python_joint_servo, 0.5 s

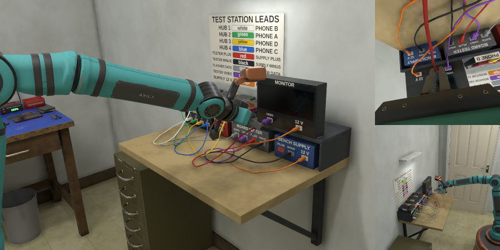R joints 13 10 101 29 15 -33, 905 -168 145, 83 -7 -55, 8 100 0, 10. Camera 67 -878 535, 59 74 -33, 77 -64 -7
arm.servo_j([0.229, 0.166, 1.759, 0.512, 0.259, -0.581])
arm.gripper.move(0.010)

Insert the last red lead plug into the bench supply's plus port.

arm.servo_j([0.229, 0.242, 1.795, 0.905, 0.180, -0.988])
arm.gripper.move(0.000)
